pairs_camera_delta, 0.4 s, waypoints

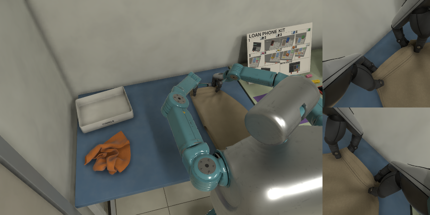R 330 -115 1368, -4 70 71, -36 -68 64, 9, tips 16 31 125, 22 55 126, 4 54 126. L 196 -90 1355, 17 65 74, 9 73 -67, 9, tips 15 -31 125, 21 -55 126, 4 -54 126. Base. Camera 1781, -6 -66 -75

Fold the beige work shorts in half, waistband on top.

R: position x=+3 y=+4 z=+0 rotation rx=+0.3 ry=+0.0 rz=+0.0 grip=-9 thumb thumb_x=+2 thumb_y=+25 thumb_z=-10 index index_x=-2 index_y=-18 index_z=-7 middle middle_x=+1 middle_y=-11 middle_z=-5 | L: position x=+0 y=+4 z=+2 rotation rx=-0.1 ry=-0.1 rz=+0.0 grip=-9 thumb thumb_x=+0 thumb_y=-10 thumb_z=-1 index index_x=+0 index_y=+9 index_z=-2 middle middle_x=+0 middle_y=+7 middle_z=-1 | base forward=+0 left=+0 turn_left=+0.0
